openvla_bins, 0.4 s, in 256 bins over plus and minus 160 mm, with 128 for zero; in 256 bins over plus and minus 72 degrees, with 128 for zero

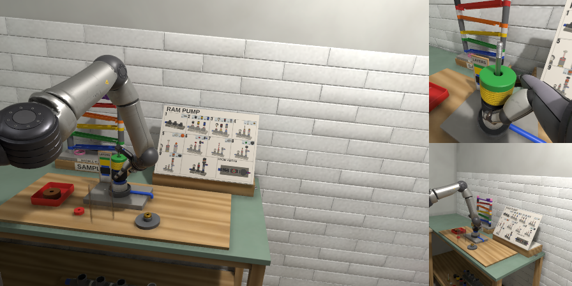R -353 111 1046, -74 62 26, 4 -34 94, 50, tips 13 8 104, 20 71 105, 5 71 105, -8 35 47. Base. Camera 611, 9 -94 -34

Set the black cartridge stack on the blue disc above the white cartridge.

128 131 128 128 128 128 190 128 113 129 128 138 128 128 138 130 128 128 128 128 128 128
